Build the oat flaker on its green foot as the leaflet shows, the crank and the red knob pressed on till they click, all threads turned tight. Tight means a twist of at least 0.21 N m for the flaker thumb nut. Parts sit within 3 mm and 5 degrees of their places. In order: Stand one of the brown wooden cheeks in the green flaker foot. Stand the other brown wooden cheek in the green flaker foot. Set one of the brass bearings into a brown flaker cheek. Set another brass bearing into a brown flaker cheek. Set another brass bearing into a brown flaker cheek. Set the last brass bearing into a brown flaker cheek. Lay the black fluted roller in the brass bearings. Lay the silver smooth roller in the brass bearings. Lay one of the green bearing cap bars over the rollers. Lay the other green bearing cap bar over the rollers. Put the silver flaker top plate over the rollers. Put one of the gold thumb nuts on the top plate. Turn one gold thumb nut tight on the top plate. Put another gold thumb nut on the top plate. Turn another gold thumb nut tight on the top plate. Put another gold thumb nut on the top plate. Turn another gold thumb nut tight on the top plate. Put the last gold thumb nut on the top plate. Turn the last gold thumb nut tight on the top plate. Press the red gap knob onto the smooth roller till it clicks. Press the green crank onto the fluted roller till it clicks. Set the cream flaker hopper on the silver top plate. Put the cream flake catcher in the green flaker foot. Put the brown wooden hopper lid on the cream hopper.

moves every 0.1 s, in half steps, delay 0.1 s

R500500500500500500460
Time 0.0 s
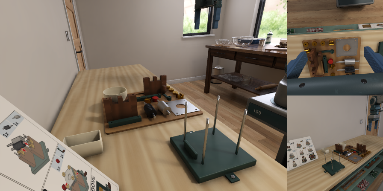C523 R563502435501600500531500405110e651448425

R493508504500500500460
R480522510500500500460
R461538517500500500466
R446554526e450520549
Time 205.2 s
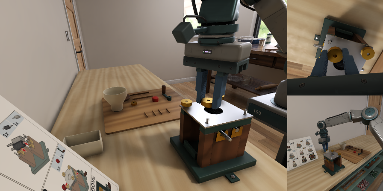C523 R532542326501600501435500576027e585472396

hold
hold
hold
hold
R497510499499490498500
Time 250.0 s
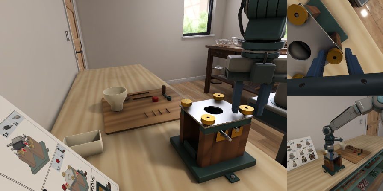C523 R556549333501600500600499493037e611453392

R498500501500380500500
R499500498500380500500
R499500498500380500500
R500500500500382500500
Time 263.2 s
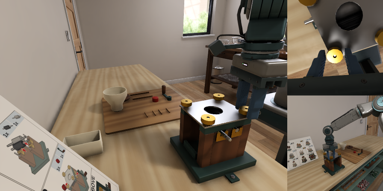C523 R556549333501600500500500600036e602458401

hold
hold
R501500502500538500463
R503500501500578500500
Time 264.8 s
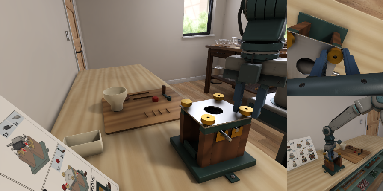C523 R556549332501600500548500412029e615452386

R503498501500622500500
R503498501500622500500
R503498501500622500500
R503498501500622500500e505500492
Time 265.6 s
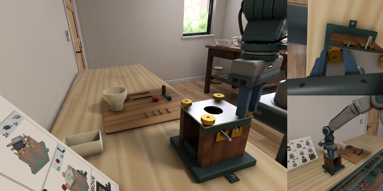C523 R556550332501600501405501468029e619452381

R501498502500622500500
R501498502500620500500
R501498502500610500500
R501498502500594500500
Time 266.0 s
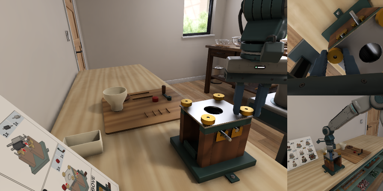C523 R556549332501600500414500550029e621452378

R501498502500558500500
hold
R501498502500504500500
hold
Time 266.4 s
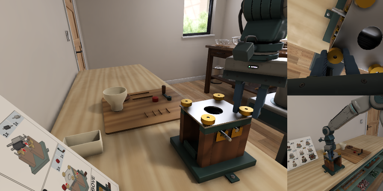C523 R556549332501600500429500571029e621452378

R503498501500494500510
R503498501500464500508
R502498499500432500500
R500500500500406500500
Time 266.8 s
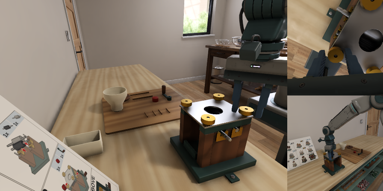C523 R556549332501600501414500551037e621452378

R500500500500394500500
R501500502500388500500
R500500500500388500500
R500500500500388500500
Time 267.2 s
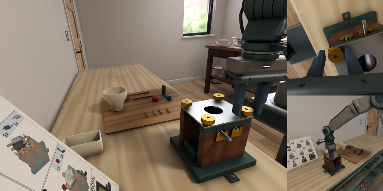C523 R556549332501600501403501475037e620452380

R500500500500388500500
R501500502499388498500e487502517
R501500502499388498500
R501500502500388500500
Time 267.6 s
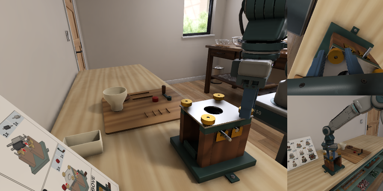C523 R556549333501600500451501413037e618452384

R502500499500388500500
R500500500500388500500
R498500501500388500500
R501500502500386500500
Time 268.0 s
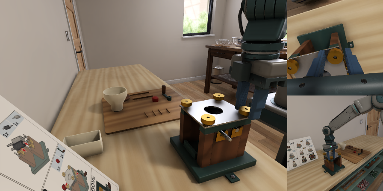C523 R556549333501600500530500405037e616452386

R501500502500386500500
R498500501500388500500e484504519
R498500501500388500500
R498500501500388500500
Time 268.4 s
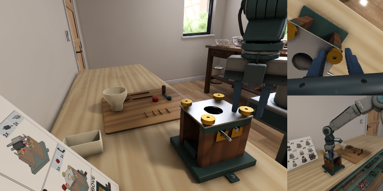C523 R556549333501600500590499457037e613453389

R500498500500388500500
R500498500500388500500
R500500500500390500500
R500502500500398500500
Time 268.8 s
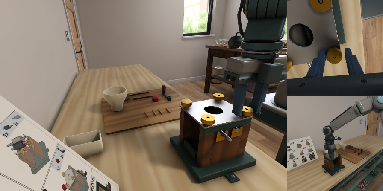C523 R556549333501600500593499536037e610454393

R500500500500414500500
R500500500500448500500e486506515
R498500501500480500500
hold
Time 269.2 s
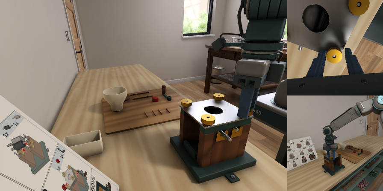C523 R556549333501600500571499571037e608455396

hold
R502500499500536500463
R502500499500574500500
R504500502500600500500
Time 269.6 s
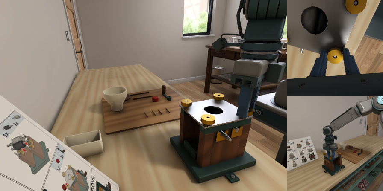C523 R556549333501600500586499551029e609454394

R504498502500610500500
R504498502500614500500
R504498502500616500500
R504498500500616500500
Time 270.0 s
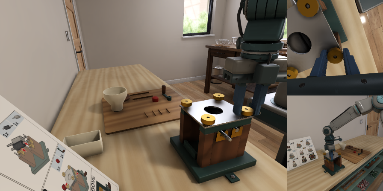C523 R556549333501600500596499473029e613453390

R504498500500616500500
R504498500500618500500
R504498500500616500500
R504498500500606500500
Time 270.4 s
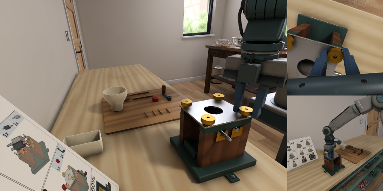C523 R556549333501600500553500415029e615452387

R503498501500590500500
R503498501500554500500
R503498501500522500500
hold
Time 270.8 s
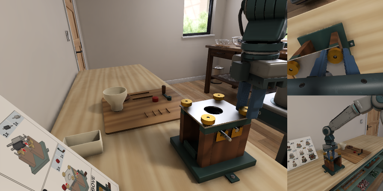C523 R556550332501600500503500400029e617452385

hold
R503498501500528500500
R503498501500558500500
R503498501500580500500
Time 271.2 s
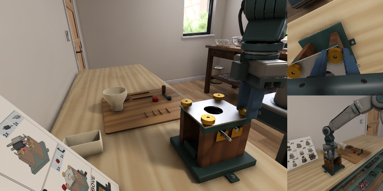C523 R556550332501600501483501401029e617452384

R503498501500588500500
R503498501500592500500
R503498501500594500500
R501498502500588500500
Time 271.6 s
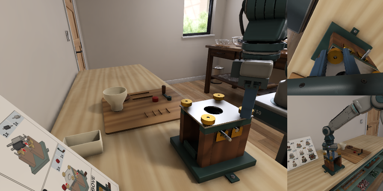C523 R556549332501600501427501432028e619452382

R501498502500574500500
R501498502500544500500
R501498502500518500500
hold
